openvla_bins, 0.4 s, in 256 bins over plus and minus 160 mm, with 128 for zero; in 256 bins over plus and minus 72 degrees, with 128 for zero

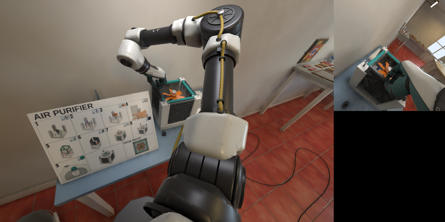R -52 -124 651, 0 65 76, 87 -37 32, 1, tips 17 42 122, 22 59 125, 3 57 122, -10 40 66, -22 39 60. Base. Head -64 42. Camera 610, 9 -71 -70

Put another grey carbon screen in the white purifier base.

126 142 141 128 128 128 0 128 128 128 128 128 128 128 128 128 128 128 128 128 128 128 128 128 128 128 128
